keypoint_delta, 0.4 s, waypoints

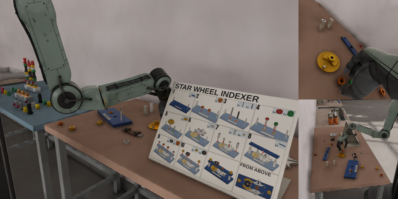R 80 399 1004, 0 100 0, 47 0 88, 32, tips 19 31 148, 31 81 150, 8 82 150, -13 48 80. Base. Camera 442, 0 27 96, 100 1 0

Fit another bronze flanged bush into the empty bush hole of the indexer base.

R495514502497500497502500505t500500500i500500500m500500500r500500500
